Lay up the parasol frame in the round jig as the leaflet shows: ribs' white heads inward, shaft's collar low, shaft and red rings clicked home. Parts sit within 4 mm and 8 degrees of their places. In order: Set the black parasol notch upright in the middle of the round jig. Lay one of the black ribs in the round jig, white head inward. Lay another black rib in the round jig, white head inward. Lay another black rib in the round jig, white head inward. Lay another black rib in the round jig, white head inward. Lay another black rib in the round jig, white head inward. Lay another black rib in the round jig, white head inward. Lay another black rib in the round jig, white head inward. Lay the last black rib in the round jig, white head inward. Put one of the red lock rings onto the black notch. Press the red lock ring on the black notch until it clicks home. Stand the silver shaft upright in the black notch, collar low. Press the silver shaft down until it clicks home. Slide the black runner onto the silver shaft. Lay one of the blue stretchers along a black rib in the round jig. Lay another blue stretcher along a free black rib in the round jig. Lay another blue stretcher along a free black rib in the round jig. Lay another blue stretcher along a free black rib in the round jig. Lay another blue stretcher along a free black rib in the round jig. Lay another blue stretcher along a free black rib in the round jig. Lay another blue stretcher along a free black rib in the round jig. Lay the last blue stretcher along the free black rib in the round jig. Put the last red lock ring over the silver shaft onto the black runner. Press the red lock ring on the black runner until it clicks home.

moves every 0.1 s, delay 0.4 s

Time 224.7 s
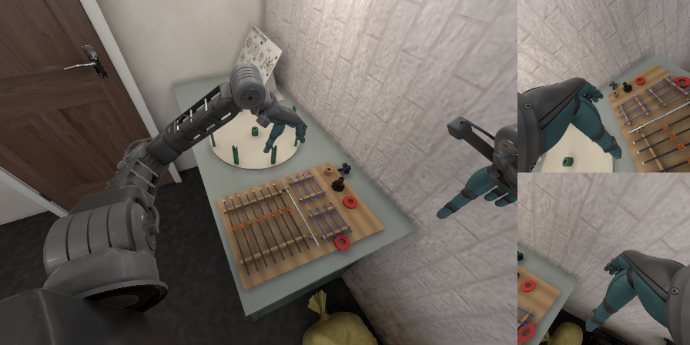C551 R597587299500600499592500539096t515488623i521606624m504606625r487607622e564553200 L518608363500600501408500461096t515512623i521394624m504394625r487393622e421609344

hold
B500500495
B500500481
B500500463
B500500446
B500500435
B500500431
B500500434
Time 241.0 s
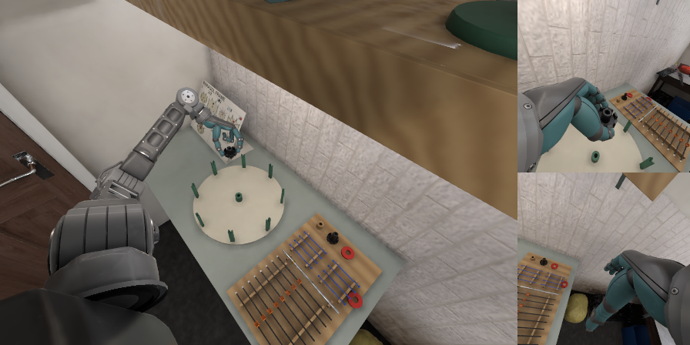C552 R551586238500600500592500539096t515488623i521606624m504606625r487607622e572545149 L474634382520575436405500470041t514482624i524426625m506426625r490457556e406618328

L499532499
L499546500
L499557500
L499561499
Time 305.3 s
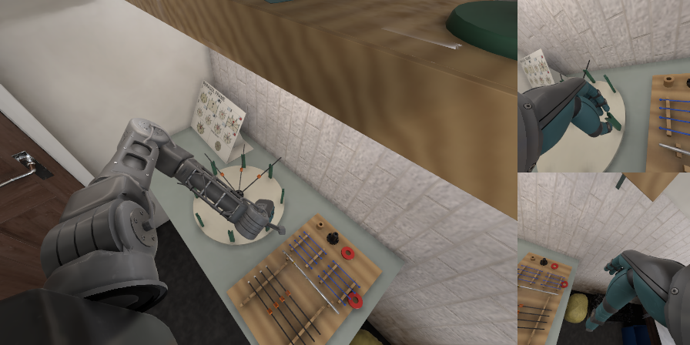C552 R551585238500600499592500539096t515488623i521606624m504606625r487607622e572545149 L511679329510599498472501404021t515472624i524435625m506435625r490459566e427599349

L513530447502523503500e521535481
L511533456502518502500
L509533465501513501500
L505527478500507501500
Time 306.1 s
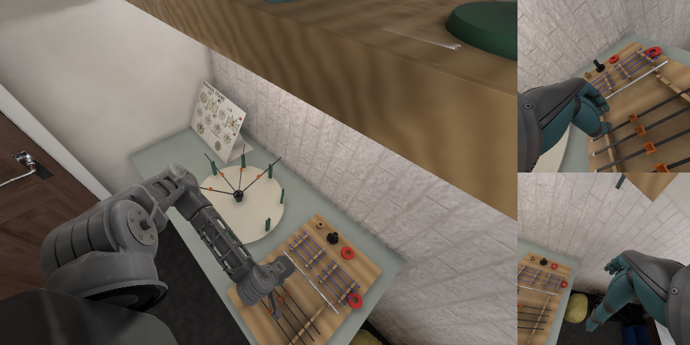C552 R551586238500600499592500539096t515488623i521606624m504606625r487607622e572545149 L521698288501600500423501436021t515472624i524435625m506435625r490459566e439627335

hold
hold
hold
hold
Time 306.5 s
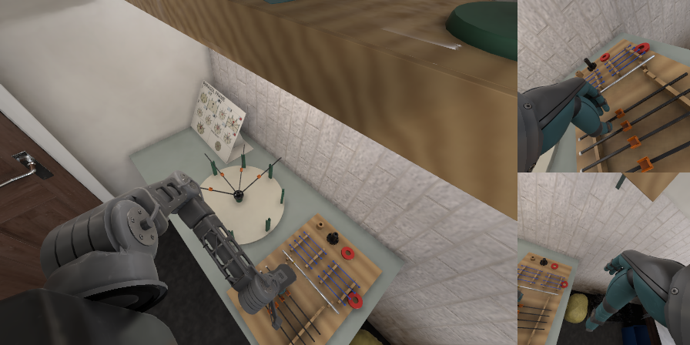C552 R551586238500600500592500539096t515488623i521606624m504606625r487607622e572545149 L521701286501600500422501437021t515472624i524435625m506435625r490459566e440628334

L500505501t500495500i500505500m500505500
L500510501
L500512500t500495500i500505500m500505500
L500510499t500495500i500505500m500505500
L500506499t500496500i500505500m500505500
Lt500495500i500505500m500505500
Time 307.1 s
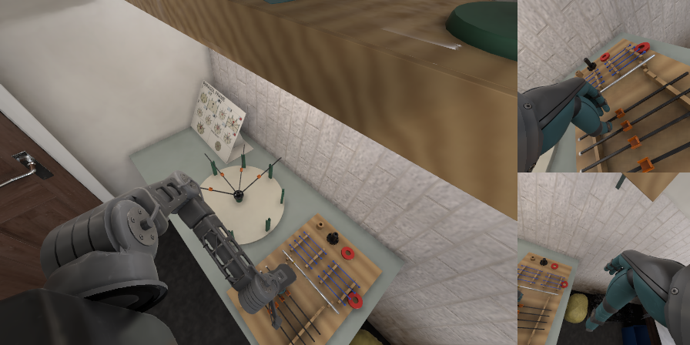C552 R551586238500600500592500539096t515488623i521606624m504606625r487607622e572545149 L521703286501600500423501437015t515468624i524438625m506439625r490459566e440628334

Lt500495500i500506500m500505500
Lt500495500i500506500m500505500
Lt500498499i500501499m500501499
Lt501493497i499502498m500502498r500500498
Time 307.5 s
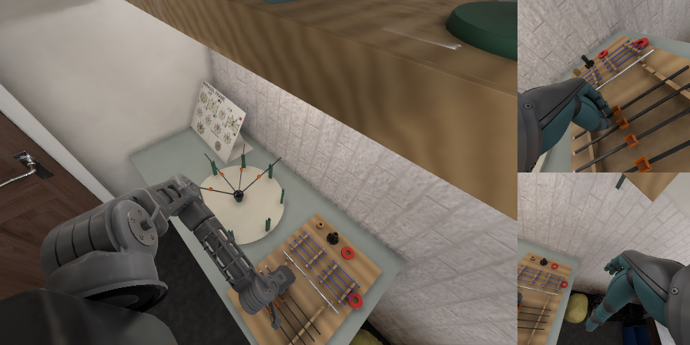C552 R551586238500600500592500539096t515488623i521606624m504606625r487607622e572545149 L521706286501600500422501437004t515463624i524444626m506445625r490459566e440629333

Lt501489495i498503497m500503497r500500497
Lt501490496
Lt501491497i499505498m499505498r500500497
Lr500500497
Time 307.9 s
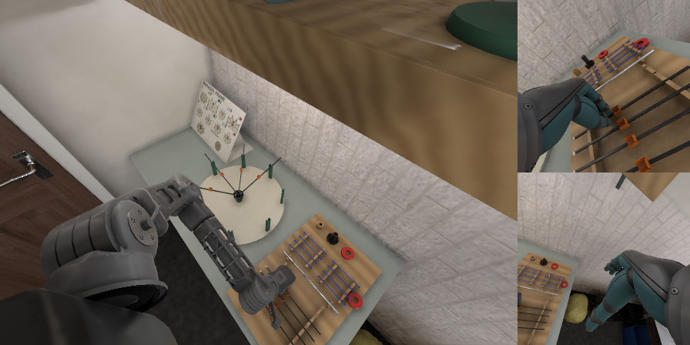C552 R551586238500600500592500539096t515488623i521606624m504606625r487607622e572545149 L521706286501600500423501437001t515462625i524446626m506446625r490459566e440629333

hold
L500497501m500505498r500500497
L500493501499500500500
L499489502499501500500
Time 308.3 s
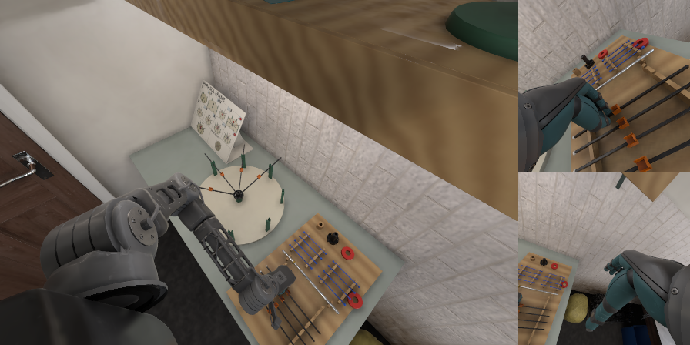C552 R551586238500600500592500539096t515488623i521606624m504606625r487607622e572545149 L521706286501600500423501437000t515461624i524446625m506446625r490459562e440629333

L497486504499502500500r500499497
L491481512499507499500
L482474522499513498500e480456531
L473470534498520498500r500499499
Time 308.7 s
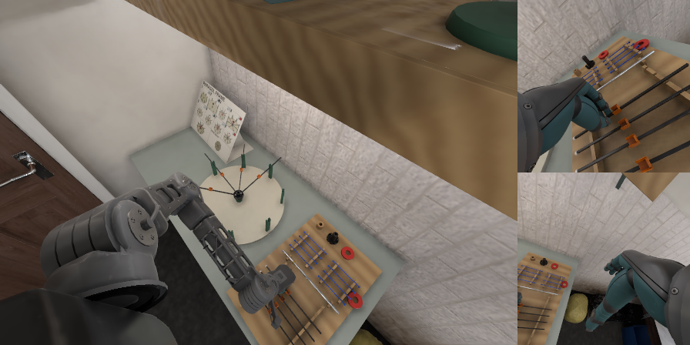C552 R551586238500600500592500539096t515488623i521606624m504606625r487607622e572545149 L521704286501600499422500437000t515461624i524446625m506446625r490459559e439628334

L467470542496526498500
L463474546495529499500
L460478548495529499500
L460482549495529499500
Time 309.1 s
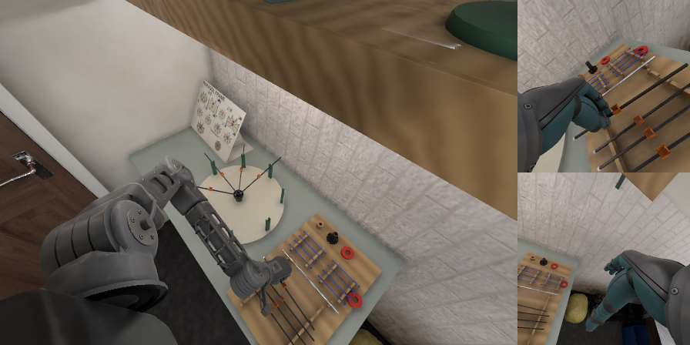C552 R551586238500600500592500539096t515488623i521606624m504606625r487607622e572545149 L515694294503600498413501451000t515461624i524446625m506446625r490458556e432612344

L460485550495529499500
L460488551495529500500
L459490551495529501500
L458493551495529502500
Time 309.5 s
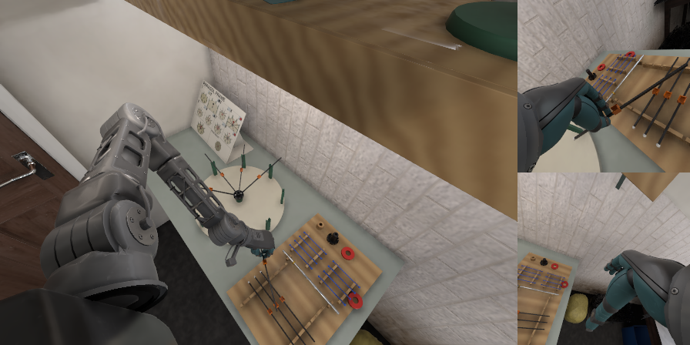C552 R551586238500600500592500539096t515488623i521606624m504606625r487607622e572545148 L500685312502600491401501490000t515461624i524446625m506446625r490458556e418576351

L458495550495529502500
L459499549495529502500
L460503549496529503500
L462510545496527503500
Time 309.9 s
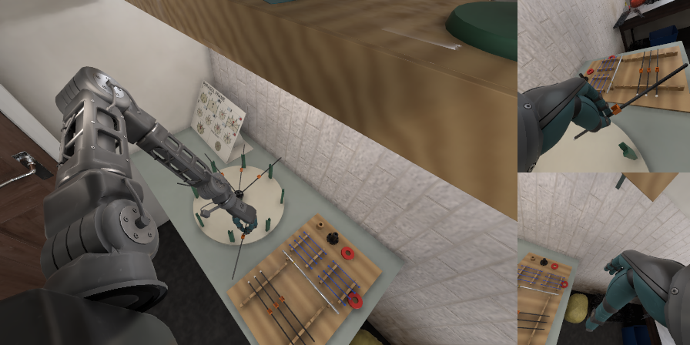C552 R551586238500600500592500539096t515488623i521606624m504606625r487607622e572545149 L484681333497599486405501530000t515461624i524446625m506446625r490458556e412561348

L467516540497524503500
L475518530497518503500
L484515519499510502500
L492510509500504501500
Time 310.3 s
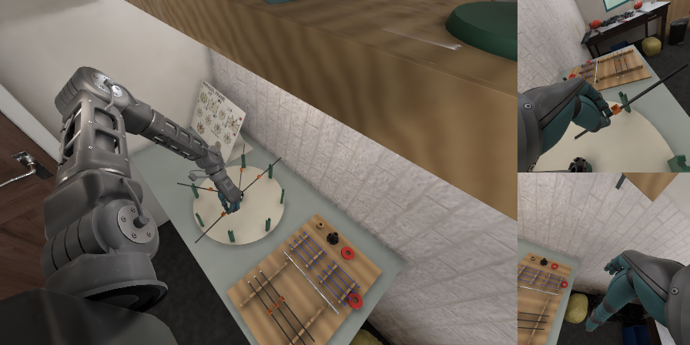C552 R551586238500600500592500539096t515488623i521606624m504606625r487607622e572545149 L467682353488598484423501564000t515461624i524446625m506446625r490458556e414564349

hold
hold
L501500500
hold
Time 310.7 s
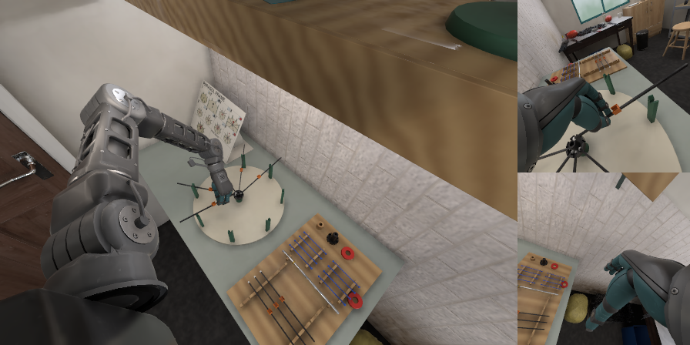C552 R551586238500600500592500539096t515488623i521606624m504606625r487607622e572545149 L460688362483597484435501576000t515461624i524446625m506446625r490458556e417573351

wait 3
L500504500499501501500
L500507500498502501500
L500510500
L500510500
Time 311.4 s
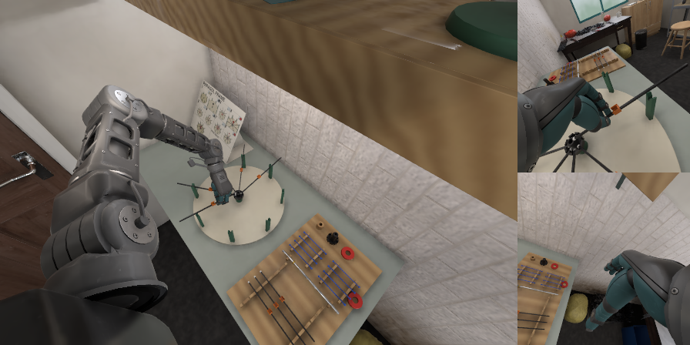C552 R551586238500600500592500539096t515488623i521606624m504606625r487607622e572545149 L460689362483597485435501576000t515461624i524446625m506446625r490458556e418573351

L500509500
L500508500
L499507500501500500500
L499506500502500499500
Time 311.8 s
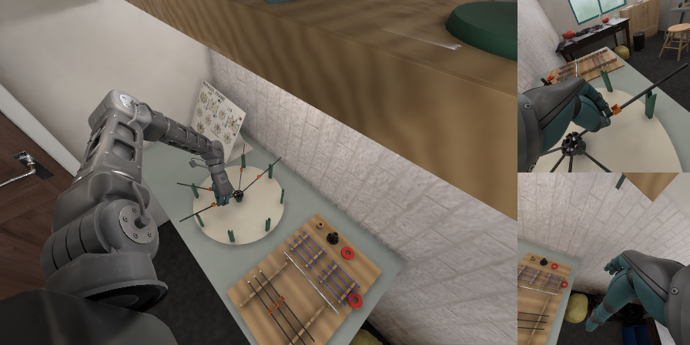C552 R551586238500600500592500539096t515488623i521606624m504606625r487607622e572545149 L460692362481597483437502577000t515461624i524446625m506446625r490458556e419577351

L500504500502500498500
L500502500501500498500i499504499m500506497r500499500
hold
hold
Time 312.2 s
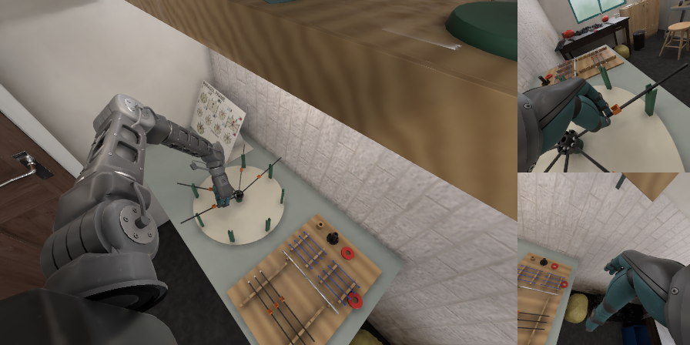C552 R551586238500600500592500539096t515488623i521606624m504606625r487607622e572545149 L460695362482597484437501577000t515461624i524446625m506446625r490458556e420579351

L500500501t501493498i499503499m499504498
L500501501t500498499i500501499m499501499
Lt500501500i500499500m500499500
L500500500t500503500i500497500m500497500
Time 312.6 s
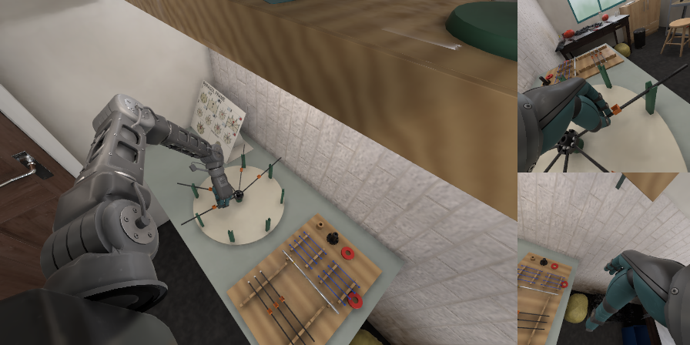C552 R551586238500600500592500539096t515488623i521606624m504606625r487607622e572545149 L460696362484597485437501577000t515461624i524446625m507447625r490457556e420579351

L500496499t500505500i500495500m501495500
L501490498501501500500t500510500i500490500m500489500r500502504
L503479494501503499500t500507500i500492500m500491500r500503506
L507470487500506499500r500503507
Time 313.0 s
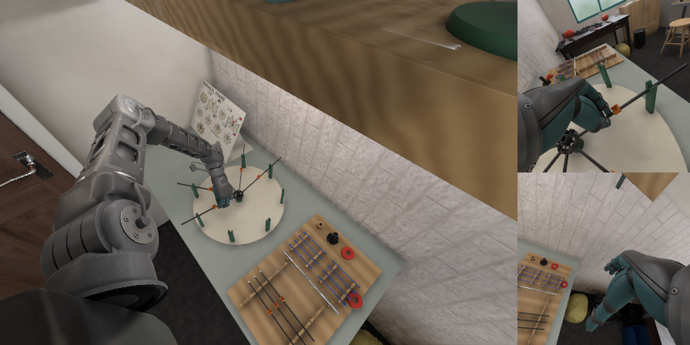C552 R551586238500600500592500539096t515488623i521606624m504606625r487607622e572545149 L460696362484597485437501577003t515463624i524445625m507445625r490457556e420579351

L514467475500512499500r500501506
L521470462501519498500
L527478451501524497500
L529487446501526496500r500500501
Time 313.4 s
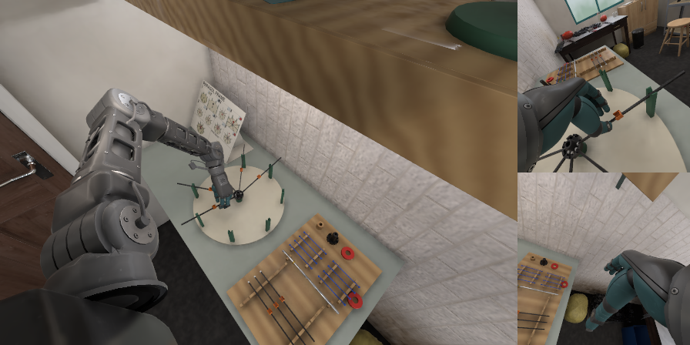C552 R551586238500600500592500539096t515488623i521606624m504606625r487607622e572545149 L461688360484598487440501580021t515471624i524436625m507435625r490460562e417572351

L531495443501526496500r500500501
L531501442501526496500
L531506442500525497500
L531509443500525497500
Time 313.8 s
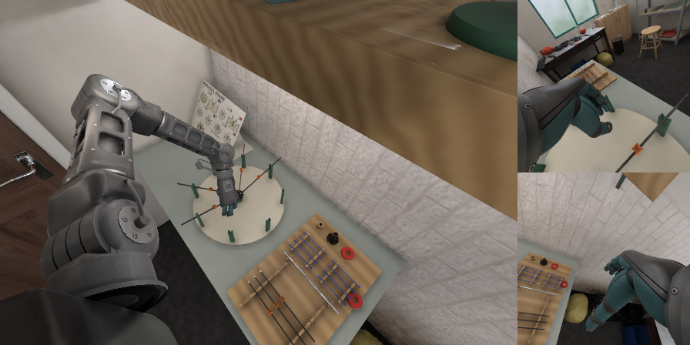C552 R551586238500600500592500539096t515488623i521606624m504606625r487607622e572545149 L470679342485599494467501594021t515471624i524435625m507435625r490460565e416567350

L531511443500525496500
L530513443499525496500
L529516444499524497500e538553496
L530517445499524497500e544552492
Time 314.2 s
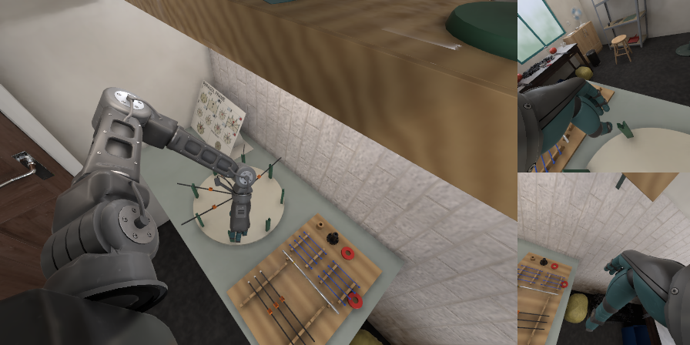C552 R551586238500600499592500539096t515488623i521606624m504606625r487607622e572545149 L482680319489599500502500600021t515471624i524435625m507435625r490460566e422580352

L530518446499524496500
L529519445498524497500
L528521446498524497500
L529522447498524497500
